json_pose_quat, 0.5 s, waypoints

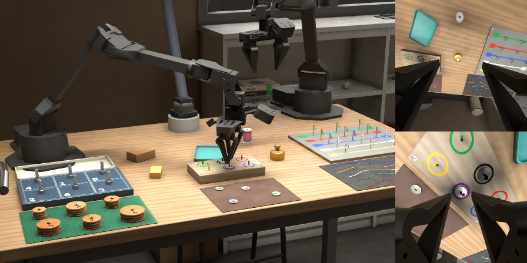R 438 -100 54, 0 0 -100, -70 71 0, 32. L 318 91 244, 2 3 -100, 5 100 3, 66. Camera 1783 -941 611, -84 46 -29, 49 87 -1
{"right": {"position": [0.438, -0.100, 0.054], "rotation": [0.001, 0.379, -0.925, 0.000], "gripper": 0.032}, "left": {"position": [0.318, 0.091, 0.244], "rotation": [0.010, 0.024, 1.000, 0.015], "gripper": 0.066}}

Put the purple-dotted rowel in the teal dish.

{"right": {"position": [0.438, -0.098, 0.037], "rotation": [0.002, 0.377, -0.926, 0.002]}, "left": {"rotation": [0.012, 0.024, 1.000, 0.013]}}
